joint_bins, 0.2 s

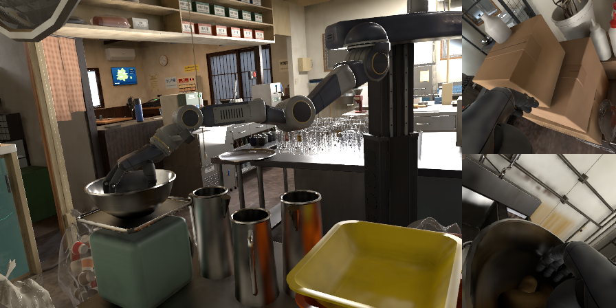R joints 75 71 12 20 -6 -38 -7, 274 -929 238, 8 -26 -96, 25 -93 27, 69, tips 15 2 125, 21 85 126, 4 85 125, -13 86 122, -28 88 109. L joints -7 96 -59 79 49 -113 68, 487 -83 466, 0 0 -100, -100 0 0, 96, tips 15 12 123, 21 -106 124, 4 -106 125, -13 -107 122, -28 -104 102. Torso joints 679. Camera 1106 -821 482, -97 16 -19, 18 98 -9

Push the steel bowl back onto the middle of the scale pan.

128 132 128 136 128 116 128 191 128 125 128 128 128 128 128 129 128 128 129 128 129 128 128 128 128 128 129 128 128 128 255 128 128 128 128 128 128 128 128 128 128 128 128 128 128 128 128
